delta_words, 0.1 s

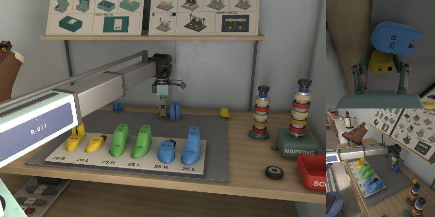R -13 496 1232, 0 100 1, 2 1 -100, 66. Base. Camera 532, -1 37 93, 100 2 0

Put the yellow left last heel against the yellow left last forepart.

R down 2 tipaway 0 close 28
